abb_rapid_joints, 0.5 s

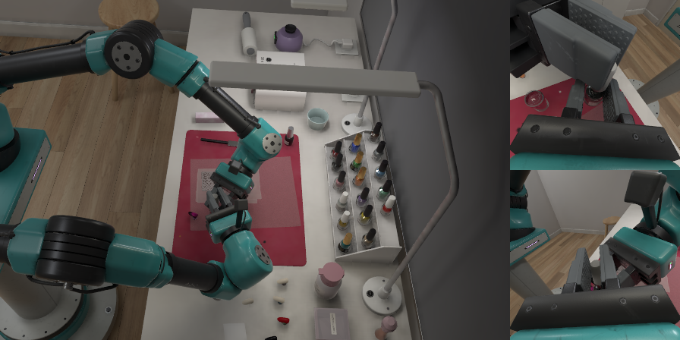R joints 3 66 78 -126 -96 38, 667 -11 178, -49 87 4, 87 49 1, 16. L joints -7 67 61 43 85 56, 667 -3 119, -47 -80 -37, -87 50 0, 27. Camera 742 -639 1136, 1 60 -80, 100 6 6
T_ROB_R: MoveAbsJ [3.1,66.3,78.5,-126.3,-95.6,38.5], vmax, fine, tool0;
T_ROB_R: g_MoveTo 15.9;
T_ROB_L: MoveAbsJ [-6.7,66.6,61.4,42.6,85.4,56.1], vmax, fine, tool0;
T_ROB_L: g_MoveTo 27.3;

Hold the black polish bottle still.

T_ROB_R: MoveAbsJ [3.2,66.4,78.6,-126.4,-95.5,38.2], vmax, fine, tool0;
T_ROB_R: g_MoveTo 0.3;
T_ROB_L: g_MoveTo 0.0;
